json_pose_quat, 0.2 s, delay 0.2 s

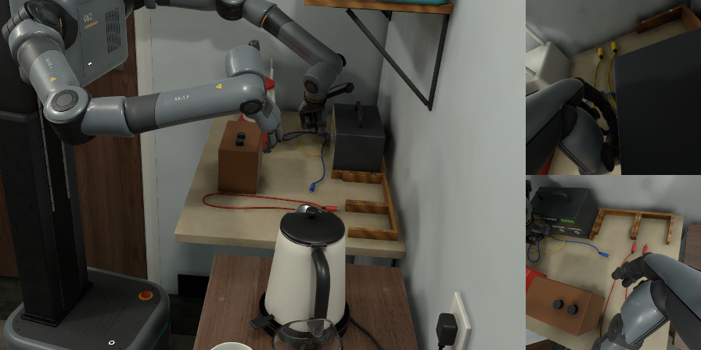R 565 -137 233, -57 49 -66, 81 23 -53, 96, tips 17 -13 122, 29 106 123, 6 107 124, -18 107 121. L 652 281 38, 21 -5 -98, 53 -84 15, 0, tips 17 -34 107, 25 -54 109, 6 -45 64, -14 -43 56. Base. Camera 929 -1372 798, -23 85 -48, 96 28 5
{"right": {"position": [0.565, -0.137, 0.233], "rotation": [0.412, -0.621, -0.667, 0.016], "gripper": 0.096, "thumb": [0.017, -0.013, 0.122], "index": [0.029, 0.106, 0.123], "middle": [0.006, 0.107, 0.124], "ring": [-0.018, 0.107, 0.121]}, "left": {"position": [0.652, 0.281, 0.038], "rotation": [0.053, 0.954, 0.281, 0.093], "gripper": 0.000, "thumb": [0.017, -0.034, 0.107], "index": [0.025, -0.054, 0.109], "middle": [0.006, -0.045, 0.064], "ring": [-0.014, -0.043, 0.056]}, "base": [0.000, 0.000, 0.000]}

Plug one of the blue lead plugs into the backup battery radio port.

{"right": {"position": [0.565, -0.137, 0.232], "index": [0.029, 0.106, 0.124], "ring": [-0.018, 0.107, 0.122]}, "left": {"position": [0.656, 0.282, 0.038], "rotation": [0.053, 0.953, 0.283, 0.094], "gripper": 0.001, "thumb": [0.023, -0.052, 0.099], "index": [0.024, -0.037, 0.097], "middle": [0.006, -0.044, 0.064], "ring": [-0.013, -0.042, 0.057]}}
